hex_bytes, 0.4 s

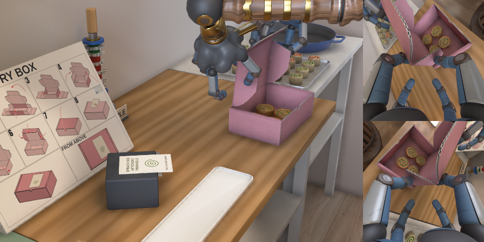R 261 480 1467, -43 78 -45, -76 -5 64, 80, tips 0 -49 178, 49 0 178, 0 50 179, -50 0 179. L 121 480 1263, 26 78 57, 88 5 -47, 80, tips 0 49 179, 50 0 179, 0 -50 179, -50 0 179. Base. Camera 647, 0 43 90, 100 1 0

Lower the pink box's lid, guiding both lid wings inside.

7D56898EB7DE91E5209588007F38068008008008008008008008008007D39768E881D91CAE096D800800800800800800800800800800800800800800800
